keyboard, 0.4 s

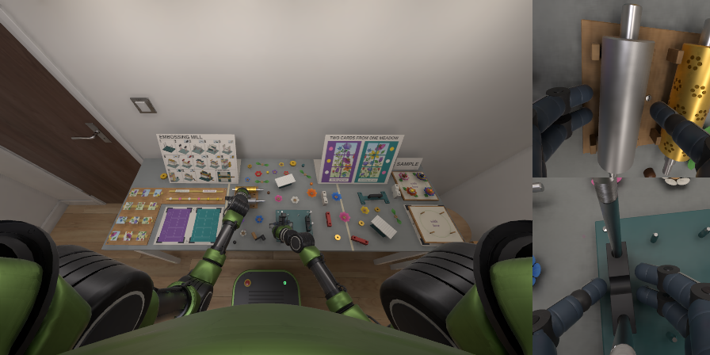R 76 895 292, 4 81 58, 100 -2 -3, 25, tips 0 -22 145, 12 21 146, -12 21 146. L -119 907 426, 0 97 26, 0 -26 97, 51, tips 0 35 145, 12 -33 146, -12 -33 146. Base. Head 0 57. Camera 938, 0 84 54, 100 0 0

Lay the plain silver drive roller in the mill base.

R> a1 r61
